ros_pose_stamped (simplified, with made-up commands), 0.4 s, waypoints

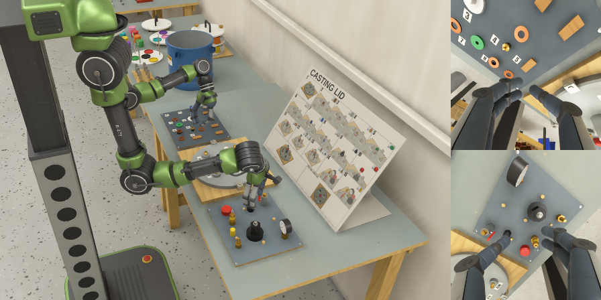R 481 -337 965, 0 0 -100, -76 -65 0, 50, tips 0 -34 145, 12 33 147, -12 33 147. L 471 235 918, -35 -5 -93, 58 -79 -18, 10, tips 0 14 145, 12 -13 147, -12 -13 146. Base. Camera -10 -1317 1987, 29 74 -60, 93 -36 1
right_pose: {position: {x: 0.4810, y: -0.3373, z: 0.9655}, orientation: {x: 0.907, y: -0.421, z: -0.001, w: 0.001}}
right_gripper: {position: 0.0500}
right_thumb: {thumb_x: 0.0000, thumb_y: -0.0341, thumb_z: 0.1452}
right_index: {index_x: 0.0115, index_y: 0.0330, index_z: 0.1467}
right_middle: {middle_x: -0.0115, middle_y: 0.0330, middle_z: 0.1467}
left_pose: {position: {x: 0.4709, y: 0.2346, z: 0.9175}, orientation: {x: -0.930, y: -0.319, z: 0.178, w: 0.036}}
left_gripper: {position: 0.0101}
left_thumb: {thumb_x: 0.0000, thumb_y: 0.0141, thumb_z: 0.1448}
left_index: {index_x: 0.0115, index_y: -0.0134, index_z: 0.1465}
left_middle: {middle_x: -0.0115, middle_y: -0.0128, middle_z: 0.1463}
base: {forward: 0.0000, left: 0.0000, turn_left: 0.000}

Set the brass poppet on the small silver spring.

right_pose: {position: {x: 0.4810, y: -0.3371, z: 0.9655}, orientation: {x: 0.907, y: -0.421, z: -0.001, w: 0.001}}
right_gripper: {position: 0.0502}
right_thumb: {thumb_x: 0.0000, thumb_y: -0.0343, thumb_z: 0.1452}
right_index: {index_x: 0.0115, index_y: 0.0332, index_z: 0.1461}
right_middle: {middle_x: -0.0115, middle_y: 0.0332, middle_z: 0.1461}
left_pose: {position: {x: 0.4638, y: 0.2988, z: 0.8895}, orientation: {x: -0.895, y: -0.379, z: 0.230, w: 0.047}}
left_gripper: {position: 0.0124}
left_thumb: {thumb_x: 0.0000, thumb_y: 0.0156, thumb_z: 0.1453}
left_index: {index_x: 0.0115, index_y: -0.0143, index_z: 0.1470}
left_middle: {middle_x: -0.0115, middle_y: -0.0136, middle_z: 0.1469}
base: {forward: 0.0002, left: -0.0001, turn_left: 0.000}
